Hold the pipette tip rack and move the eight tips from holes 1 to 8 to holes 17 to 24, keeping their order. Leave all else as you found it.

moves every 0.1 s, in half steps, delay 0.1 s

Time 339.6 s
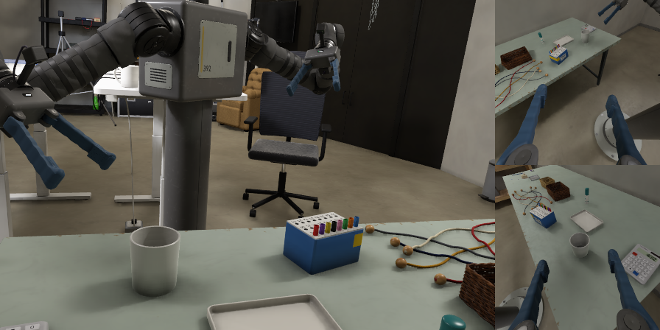C515 R442551407577560479478494403124e364541494 L548525550474560424414521546124e575526672

hold
L498500499
L492500498500502504500
L480500495498506508500
L464500490496510514500
L447498486494514522500e497524482
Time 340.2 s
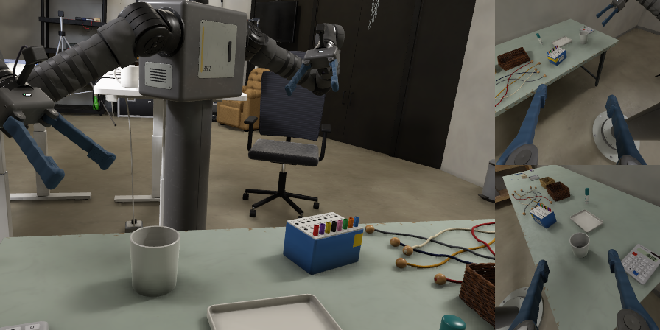C515 R442551407577560479478494403124e364541494 L545525549469558424414518548124e575528671

L432494484494518529500e496532476
L420488481491522537500e493538472
L409478480489526545500e491548464
L403468478485528552500e485556460
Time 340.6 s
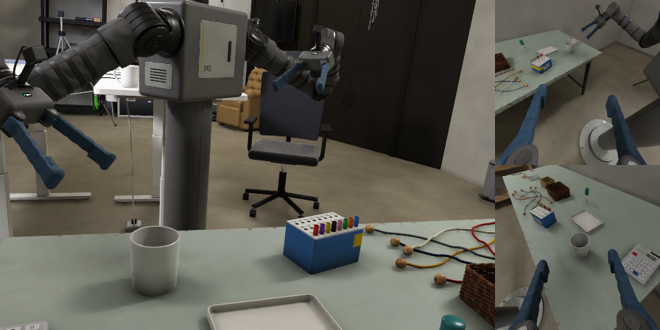C515 R441551407577560479478494403124e364541494 L532523546450546427419503558124e574534666

L403454478482528560500e481564455
L408438474479526565500e475570449
L421420468475524571500e470572442
L443404456472518577500e465574434
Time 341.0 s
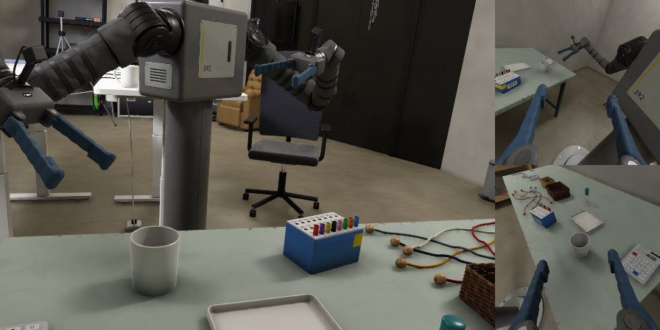C515 R442551407577560479478494403124e364541494 L516513542427515434432483571124e571545657

L472396438471510581500e463572423
L508394411470496583500e462568413
L543406381474482580500e465558404
L570428355482470571500e468544399
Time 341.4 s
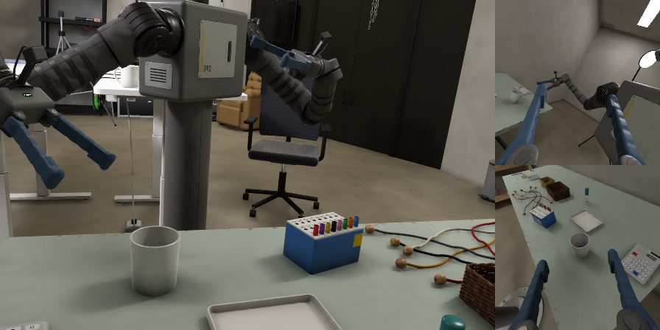C515 R442551407577560479478494403124e364541494 L515495528430469436446466577124e565556643

L586458337491460560500e475530395
L591490324502452550500e478518395
L589522316513448541500e482508395
L580552312525446532500e482498395
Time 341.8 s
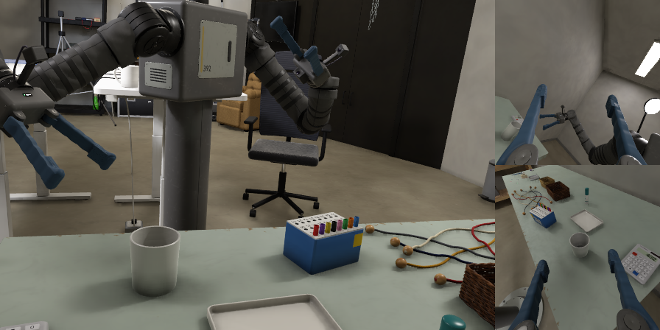C515 R442551407577560479478494403124e364541494 L529491499461449424442449564124e561560624

L567580314535446524500e484490396
L550602322542448516500e484484396
L533626335551450508500e483476398
L516642351558454498500e481472401
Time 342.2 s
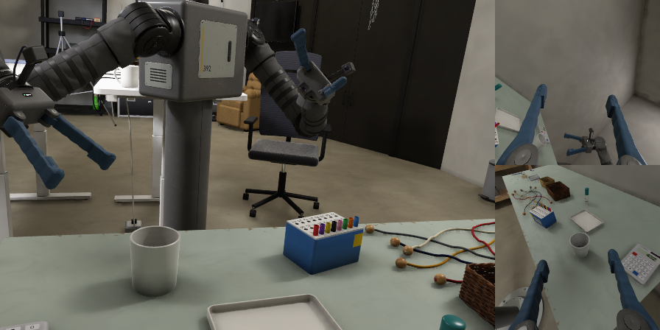C515 R442551407577560479478494403124e364541494 L539507468491465407435431532124e558558606

L502652370562460491500e479468405
L491656392566466484500e476464408
L485654413566470480500e474462412
L480648436568474474500e474460416
